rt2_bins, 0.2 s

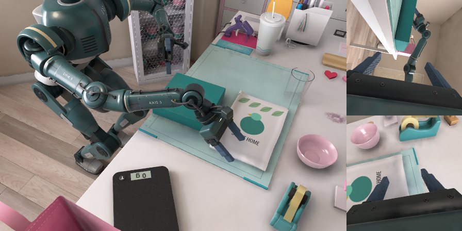R 789 -222 860, 74 -5 -68, -5 -100 1, 81. L 397 94 842, 50 -87 0, -1 -1 100, 110. Camera 839 -754 1551, -30 60 -74, 89 45 1

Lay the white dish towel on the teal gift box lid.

0 128 128 120 128 128 128 67 128 128 120 128 128 128 0
